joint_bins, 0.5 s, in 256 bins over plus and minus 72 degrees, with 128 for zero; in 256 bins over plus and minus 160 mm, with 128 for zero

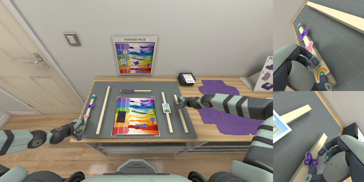R joints 110 54 33 101 21 20 -51, 529 -330 42, -1 0 -100, 100 0 -1, 16, tips 14 20 90, 14 59 91, 5 37 63, -8 34 56. L joints 140 67 -18 127 -8 32 -72, 364 360 23, 1 -1 -100, -100 -1 -1, 14, tips 13 -20 90, 14 -58 91, 5 -37 56, -8 -34 51. Torso joints 774. Base. Head 0 50. Camera 130 -1 683, 65 0 -76, 0 -100 0

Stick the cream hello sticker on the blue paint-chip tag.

128 128 128 128 128 128 128 51 128 128 128 128 128 128 128 128 128 128 128 128 131 124 132 132 135 131 136 0 129 127 128 128 128 128 128 128 127 128 127 126 129 128 128 128 128 128
